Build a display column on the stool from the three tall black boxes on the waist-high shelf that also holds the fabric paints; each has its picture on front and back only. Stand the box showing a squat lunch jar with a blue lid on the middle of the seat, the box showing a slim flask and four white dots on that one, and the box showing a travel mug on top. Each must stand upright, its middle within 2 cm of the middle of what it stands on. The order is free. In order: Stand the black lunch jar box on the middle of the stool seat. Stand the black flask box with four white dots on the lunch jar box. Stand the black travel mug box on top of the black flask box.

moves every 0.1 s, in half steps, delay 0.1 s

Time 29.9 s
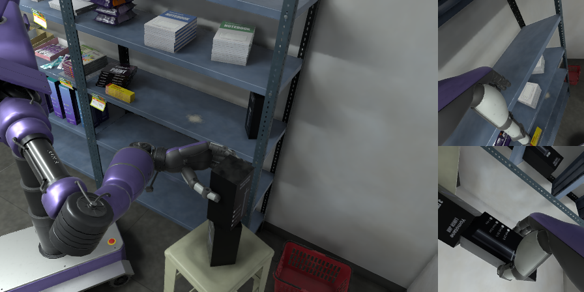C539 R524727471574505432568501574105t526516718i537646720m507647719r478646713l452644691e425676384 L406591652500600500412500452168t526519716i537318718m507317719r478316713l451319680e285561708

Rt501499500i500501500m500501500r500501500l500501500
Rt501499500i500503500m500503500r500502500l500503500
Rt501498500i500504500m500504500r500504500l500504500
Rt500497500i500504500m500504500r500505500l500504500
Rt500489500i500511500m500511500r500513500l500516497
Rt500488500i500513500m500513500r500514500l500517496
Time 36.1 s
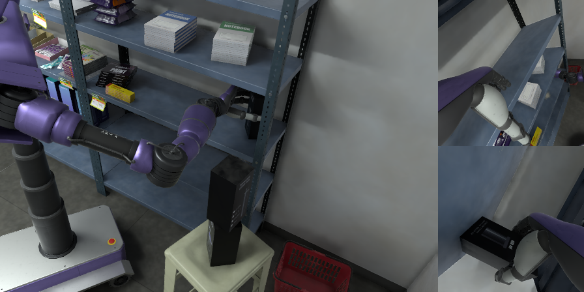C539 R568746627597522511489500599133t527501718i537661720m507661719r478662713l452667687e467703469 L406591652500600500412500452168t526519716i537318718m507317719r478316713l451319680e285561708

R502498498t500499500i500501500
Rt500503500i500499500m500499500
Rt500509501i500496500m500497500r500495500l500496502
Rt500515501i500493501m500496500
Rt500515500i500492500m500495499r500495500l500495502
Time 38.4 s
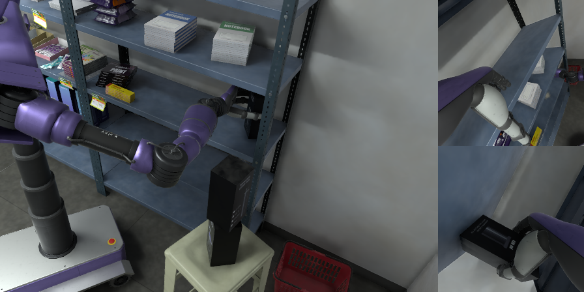C539 R568743625597522511488500599104t528517718i537647720m507648719r478647713l452655691e467702468 L406591652500600500412500452168t526519716i537318718m507317719r478316713l451319680e285561708

R445468450e496490462
R434480434498500498500e491496447
R431490425e486500439
R433492421500500500500t497516499l499500500e482498435
R437486418e482492437
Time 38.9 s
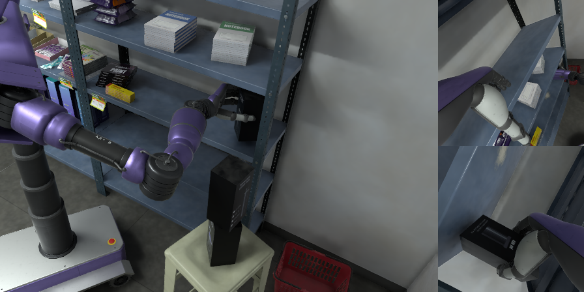C539 R551737609597522514486500599104t528517718i537647720m507648719r478647713l452656691e465698449 L406591652500600500412500452168t526519716i537318718m507317719r478316713l451319680e285561708

R441482414
R446482410
R456478405
R468470402498504500500
R476466402
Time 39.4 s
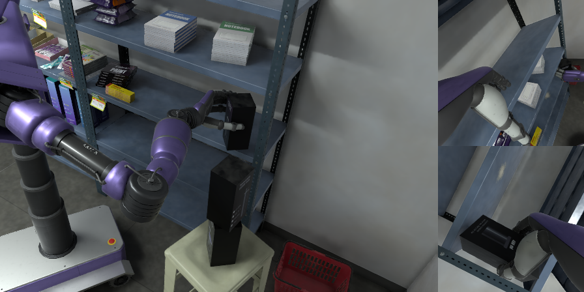C539 R537733585597522514485500599104t528517718i537647720m507648719r478647713l451656691e455693424 L406591652500600500412500452168t526519716i537318718m507317719r478316713l451319680e286561708

R480456405e470460440
R484448407498506500500e470456444
R494436413e471456452
R503424422e473456458
R508416432500506500500e478458467
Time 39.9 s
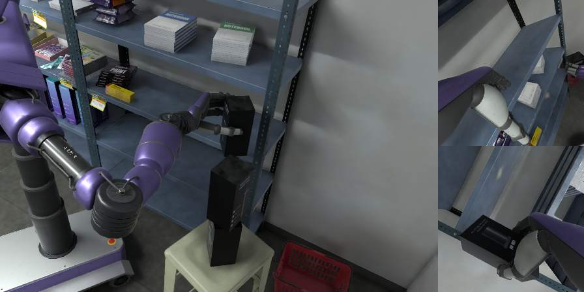C539 R533719560597522514486501599104t528517718i537647720m507648719r478647713l451656691e442681401 L406591652500600500412500452168t526519716i537318718m507317719r478316713l451319680e286561708

R514410439
R516406445
R519402447
R517402447500504500500
R516402445
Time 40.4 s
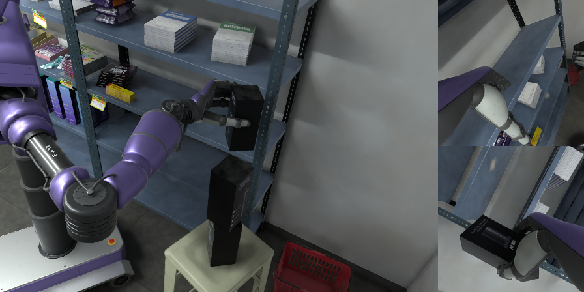C539 R537696545597523512488501599104t528517718i537647720m507648719r478647713l451656691e431668388 L406591652500600500412500452168t526519716i537318718m507317719r478316713l451319680e286561708

R514402443502504498500t496516499l501499500
R512406439
R510408435
R507410430
R501416426
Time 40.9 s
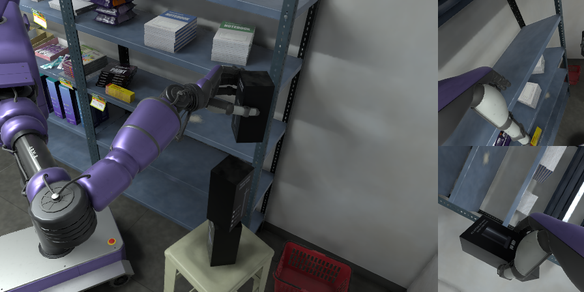C539 R541672528597523511488501599104t526517718i537647720m507648719r478647713l452656691e420662379 L406591652500600500412500452168t526519716i537318718m507317719r478316713l451319680e286562708

R497424420
R493432417500502498500
R491442419
R489456427502500500500
R488468437
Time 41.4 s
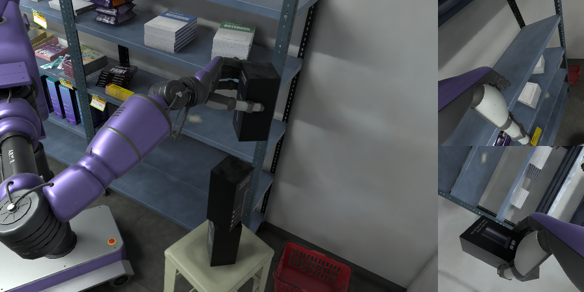C539 R539655508597522513487501599104t526517718i537647720m507648719r478648713l452656691e404660370 L406591652500600500412500452168t526519716i537318718m507317719r478316713l451319680e286562708

R493478455t499517499m500495499l499499500e506506500
R497488478
hold
hold
Rl501498501
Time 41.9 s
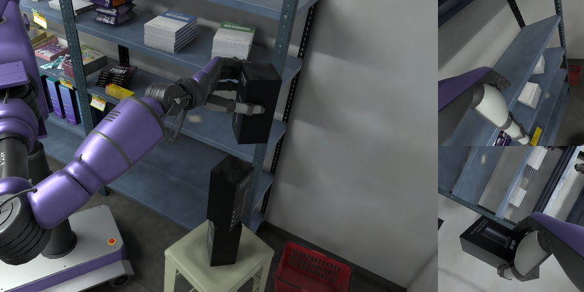C539 R538652501597523513487500599104t526517718i537647720m507648719r478648713l451655691e397661367 L406591652500600500412500452168t526519716i537318718m507317719r478316713l451319680e285561708

hold
hold
R496494494l500499500
hold
hold
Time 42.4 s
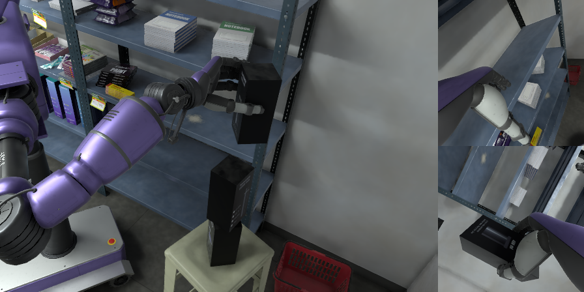C539 R538652500597522512487501599104t527517718i537647720m507648719r478647713l452654691e397661367 L406591652500600500412500452168t526519716i537318718m507317719r478316713l451319680e285561708

hold
R489494477498498498500
R483492459498496498500
R476492440500496498500
R474496430500496498500
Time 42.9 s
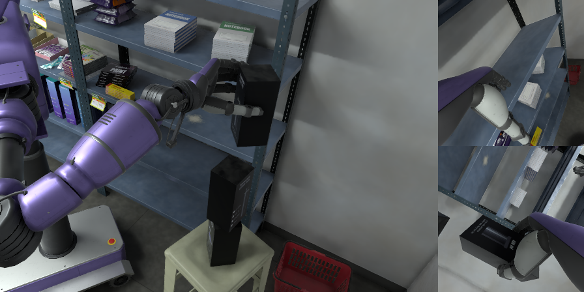C539 R536651495597521514485502599104t527517718i537647720m507648719r478647713l452654691e392661365 L406591652500600500412500452168t526519716i537318718m507317719r478316713l451319680e286561708

R473502428500494500500
R471508428500496500500e473516490
R470516430500498502500e474522494
R470522434500500502500
R474528444
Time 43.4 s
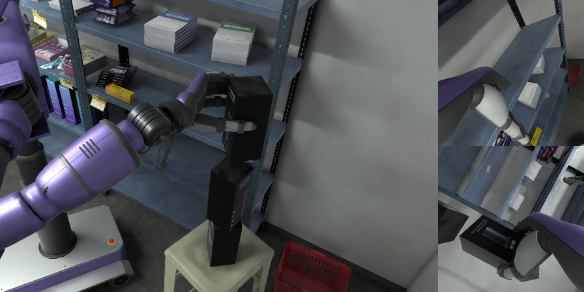C539 R528654478596520519480501598104t527517718i537647720m507648719r478647713l452654691e373667360 L406591652500600500412500452168t526519716i537318718m507317719r478316713l451319680e286562708

R477530454498500502500
R484530467
R489528477
R493526486
R493520491
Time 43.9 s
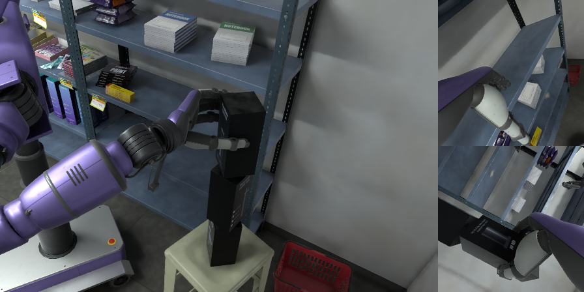C539 R524662469596520520479501598104t527517718i537647720m507648719r478647713l452654691e362674358 L406591652500600500412500452168t526519716i537318718m507317719r478316713l451319680e286562708

R494508494
R496502496t498512500i500494500m500496500l499500500
Rt499504500i500498500m500499500r500499500
Rt500499500i500501500m500501500r500501500l500501500
Rt500498500i500502500m500502500r500503500l501502500
Rt501498500i500503500m500503500r500504500l502500501
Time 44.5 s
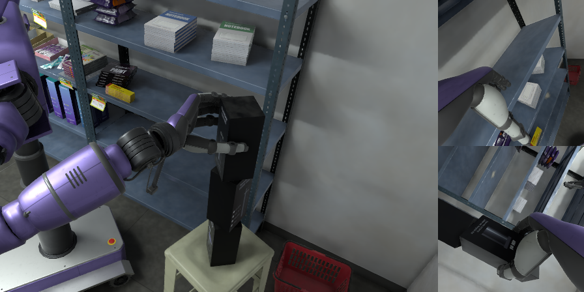C539 R523665468596521519480502598107t527515718i537648720m507648719r478648713l451654691e360674358 L406591652500600500412500452168t526519716i537318718m507317719r478316713l451319680e286562708

Rt501497500i500504500m500504500r500505500l501500500
Rt500488500i500512500m500512500r500512500l500509497
Rt499485499i500512500m500512500r500513500l500511496
Rt499489499l499514495
Rt500497499l499506498
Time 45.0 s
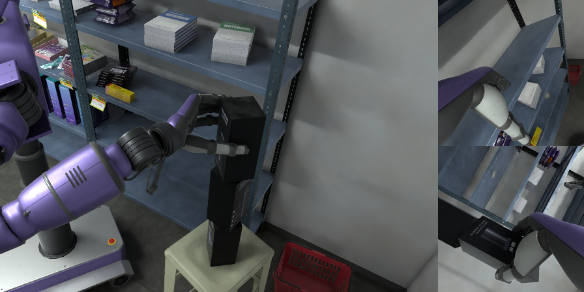C539 R523665468596521519480502598132t527502718i537661720m507661719r478661713l453661689e361674358 L406591652500600500412500452168t526519716i537318718m507317719r478316713l451319680e286562708

Rt500502500
Rl499499500
hold
hold
hold
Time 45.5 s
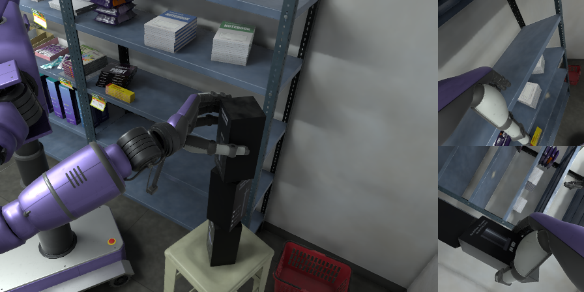C539 R523665468596521519480502598136t526500717i537663720m507663719r478664713l451666687e361674358 L406591652500600500412500452168t526519716i537318718m507317719r478316713l451319680e286562708

hold
R498500500
hold
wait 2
R475496490t500496500i500504499m500504500r500504499l500504499
R449494483t500488500i500511499m500512500r500511499l500509496
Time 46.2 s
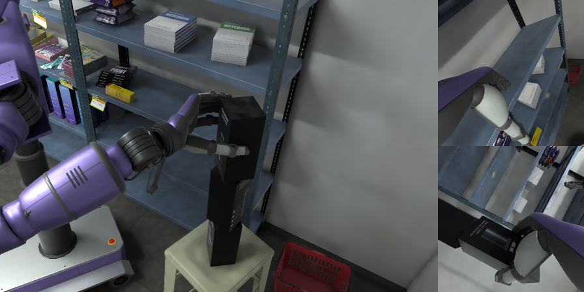C539 R523665468596521519480502598136t526500717i537663720m507663719r478665713l451666687e361674358 L406591652500600500412500452168t526519716i537318718m507317719r478316713l451319680e286562708

R425490475i500510500l500507497
R411486474500500502500i500506500r500506500l500505498
R404488474502500506500
R401490478501498508500
R409490480501498510500
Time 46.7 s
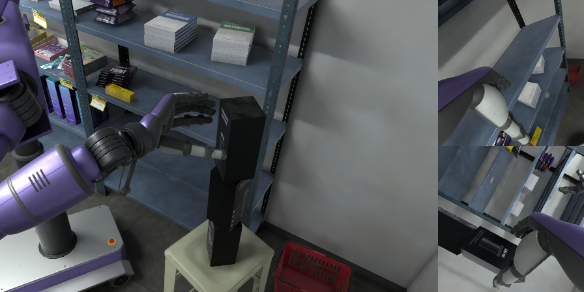C539 R503663463596522519480501598160t526488717i537674719m507675719r478676713l452674684e341680358 L406591652500600500412500452168t526519716i537318718m507317719r478316713l451319680e286561708

R419490485501500510500
R433492488501500510500
R448494491501500508500
R472496494500500506500
hold
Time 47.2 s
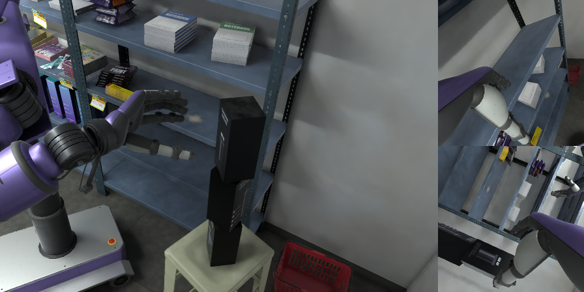C539 R483661460594528520480498598160t526488717i537674719m507675719r478676713l452674684e323685362 L406591652500600500412500452168t526519716i537318718m507317719r478316713l451319680e286562708

hold
R498498496
hold
hold
hold
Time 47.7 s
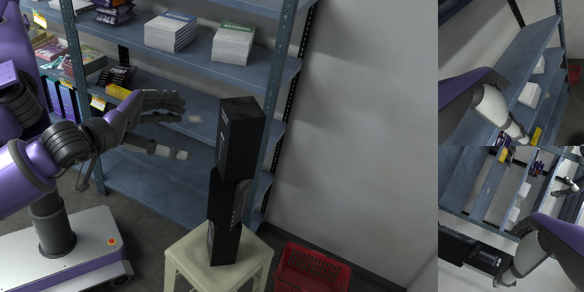C539 R482662460594529520480498598160t526488717i537674719m507675719r478676713l452674684e323684362 L406591652500600500412500452168t526519716i537318718m507317719r478316713l451319680e286562708

hold
hold
hold
hold
hold
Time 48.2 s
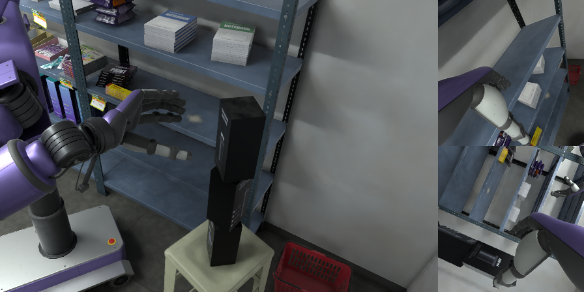C539 R482662460594529520480498598160t526488717i537674719m507675719r478676713l452674684e323684362 L406591652500600500412500452168t526519716i537318718m507317719r478316713l451319680e286562708

hold
hold
hold
hold
hold
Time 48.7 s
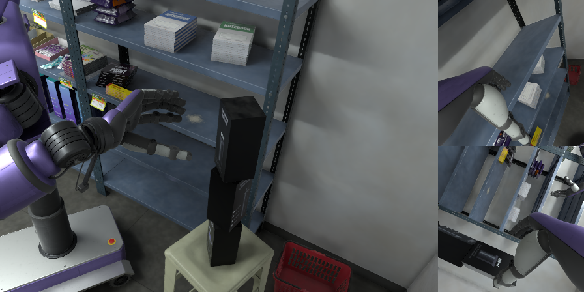C539 R482662460594529520480498598160t526488717i537674719m507675719r478676713l452674684e323684362 L406591652500600500412500452168t526519716i537318718m507317719r478316713l451319680e286562708

done
